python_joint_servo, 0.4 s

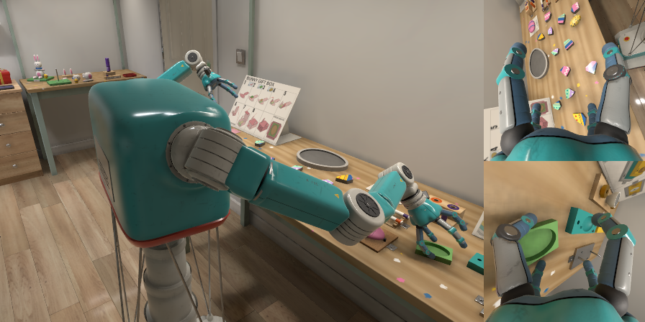R joints 53 36 -42 60 11 -86 133, 639 -451 52, 34 -65 -68, -40 -75 53, 102, tips 0 -58 123, 58 0 123, 0 58 123, -58 0 123. L joints 16 68 18 103 -69 89 -131, 420 401 272, 32 -70 -64, -90 -43 1, 126, tips 0 73 123, 73 0 123, 0 -73 123, -73 0 123. Torso joints 434. Base. Camera -201 -778 615, 46 78 -42, 86 -51 1
right.servo_j([0.932, 0.623, -0.735, 1.040, 0.189, -1.510, 2.326])
right.gripper.move(0.102)
right.move_thumb(0.000, -0.058, 0.123)
right.move_index(0.058, 0.000, 0.123)
right.move_middle(0.000, 0.058, 0.123)
right.move_ring(-0.058, 0.000, 0.123)
left.servo_j([0.277, 1.186, 0.306, 1.793, -1.198, 1.560, -2.287])
left.gripper.move(0.126)
left.move_thumb(0.000, 0.073, 0.123)
left.move_index(0.073, 0.000, 0.123)
left.move_middle(0.000, -0.073, 0.123)
left.move_ring(-0.073, 0.000, 0.123)
torso.move(0.434)
base.move(0.000, 0.000, 0.000)

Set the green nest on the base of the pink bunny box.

right.servo_j([0.932, 0.613, -0.737, 0.999, 0.183, -1.472, 2.325])
right.move_index(0.057, 0.000, 0.123)
right.move_middle(0.000, 0.057, 0.123)
right.move_ring(-0.057, 0.000, 0.123)
